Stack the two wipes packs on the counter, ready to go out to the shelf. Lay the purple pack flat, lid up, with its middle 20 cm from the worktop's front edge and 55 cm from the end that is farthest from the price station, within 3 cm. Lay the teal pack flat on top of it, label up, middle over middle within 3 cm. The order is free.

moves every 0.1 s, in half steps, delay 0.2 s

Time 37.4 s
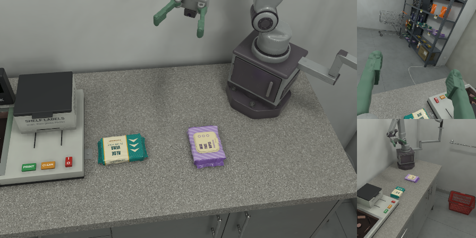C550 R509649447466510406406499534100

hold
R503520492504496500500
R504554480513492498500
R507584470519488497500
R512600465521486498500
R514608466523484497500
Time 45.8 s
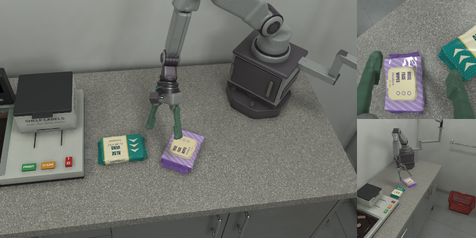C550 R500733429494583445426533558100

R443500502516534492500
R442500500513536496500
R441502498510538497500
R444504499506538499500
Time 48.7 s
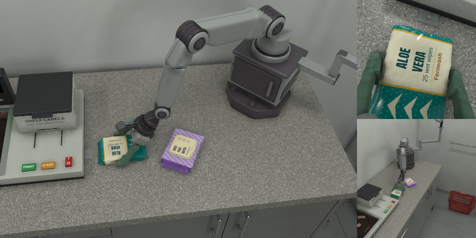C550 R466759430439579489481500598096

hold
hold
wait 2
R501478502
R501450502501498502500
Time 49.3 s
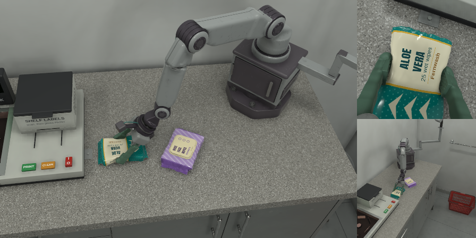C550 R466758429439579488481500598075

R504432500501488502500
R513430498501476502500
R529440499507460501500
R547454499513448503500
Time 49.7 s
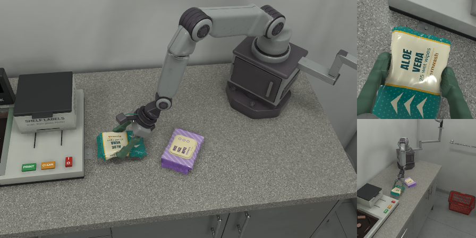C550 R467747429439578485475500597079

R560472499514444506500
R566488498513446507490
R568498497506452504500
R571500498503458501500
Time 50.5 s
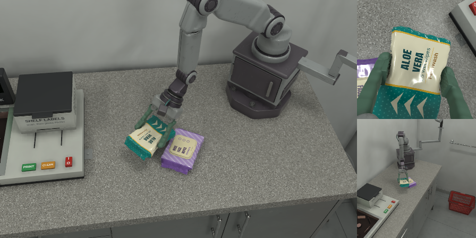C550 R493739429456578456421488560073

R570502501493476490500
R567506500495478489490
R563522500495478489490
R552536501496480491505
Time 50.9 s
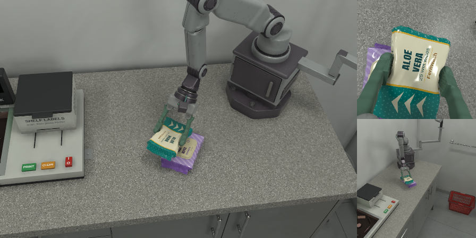C550 R508739429469578446410494544073

R530540501497488495508
R512536501
R503522501
R500508500500500500497
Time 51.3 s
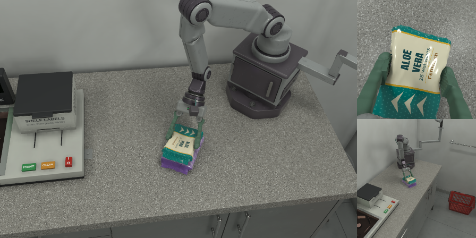C550 R517747429479578441406500533075

hold
hold
hold
hold
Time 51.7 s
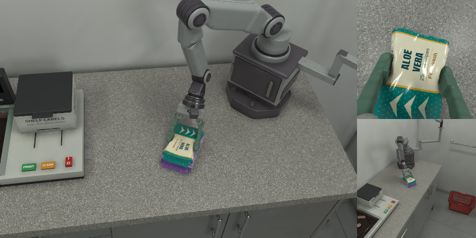C550 R517749429479578441406500533073

R500500500500500500496
R500500500500500500509
R500500500500500500529
hold
hold
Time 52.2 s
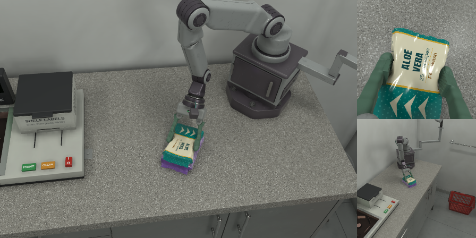C550 R517749429479578441406500533074

hold
R500484500
R499454498499500503500
R492426493496500509500
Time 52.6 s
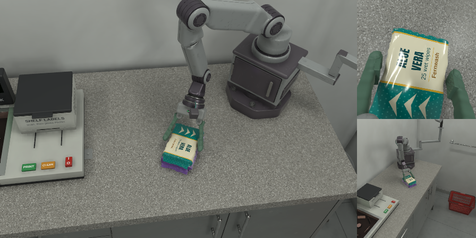C550 R517749429479578441406500533100

R484412486490498516500
R477412480486498521500
R477424480487498520500
R484448486491498513500
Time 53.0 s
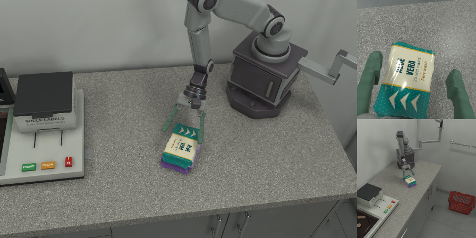C550 R516735428474575438406495533100

R494476492
R498496496
hold
hold
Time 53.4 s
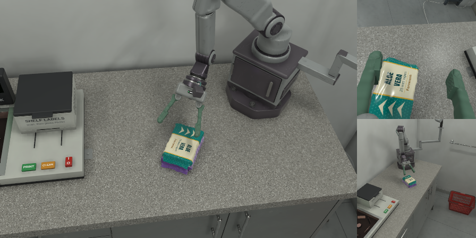C550 R512723425468568433406488532100

hold
hold
hold
hold
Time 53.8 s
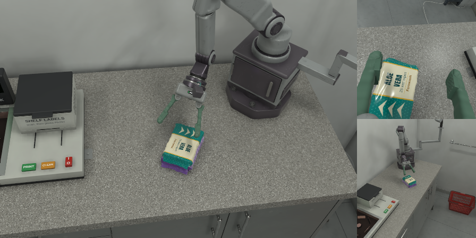C550 R512723424468567433406488532100

hold
hold
hold
hold
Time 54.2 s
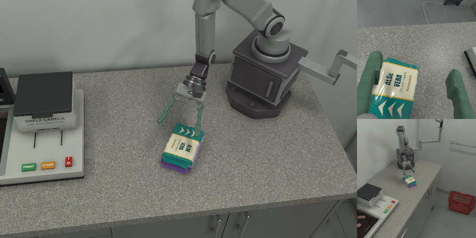C550 R512723424468567433406488533100

done
